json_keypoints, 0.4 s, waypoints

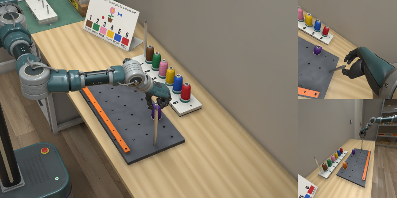R 464 -581 1041, -1 1 -100, 100 -6 -1, 23, tips 15 28 125, 24 66 126, 6 65 125, -10 40 66, -21 39 60. Base. Camera -129 -1621 2140, 35 66 -67, 89 -45 2
{"arm": {"points": [464.7, -581.8, 1161.4, 442.4, -579.4, 1041.6, 485.0, -581.9, 1041.2], "thumb": [15.3, 27.7, 125.0], "index": [24.0, 65.6, 125.8], "middle": [5.8, 65.2, 125.4], "ring": [-9.6, 40.1, 65.8], "little": [-21.4, 38.9, 59.6]}, "base": [0.0, 0.0, 0.000]}

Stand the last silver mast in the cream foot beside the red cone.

{"arm": {"points": [462.8, -582.8, 1073.8, 440.5, -580.4, 954.0, 483.2, -582.9, 953.6], "thumb": [15.3, 27.8, 125.0], "index": [23.9, 65.6, 125.8], "middle": [5.8, 65.3, 125.3], "ring": [-9.7, 40.0, 65.8], "little": [-21.2, 39.0, 59.6]}, "base": [0.1, 0.0, 0.000]}
